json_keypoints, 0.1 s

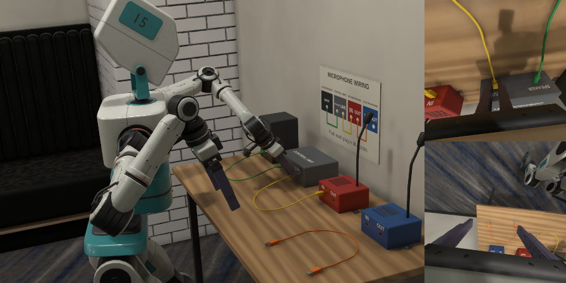R 274 -441 1052, 34 6 -94, -17 99 0, 128. L 602 191 830, 56 12 -82, -21 98 0, 15. Base. Camera 148 -1707 1609, 8 95 -31, 99 -10 -7
{"right": {"points": [232.9, -447.9, 1164.6, 286.7, -513.5, 1052.0, 261.3, -367.7, 1052.2]}, "left": {"points": [534.7, 176.4, 928.7, 598.0, 208.0, 830.2, 605.3, 174.0, 830.1]}, "base": [0.0, 0.0, 0.000]}

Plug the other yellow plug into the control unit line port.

{"right": {"points": [235.0, -447.4, 1164.6, 288.6, -513.0, 1052.0, 263.2, -367.2, 1052.2]}, "left": {"points": [540.4, 179.2, 928.8, 606.5, 203.7, 831.1, 610.7, 184.0, 831.1]}, "base": [-0.1, 0.0, 0.000]}
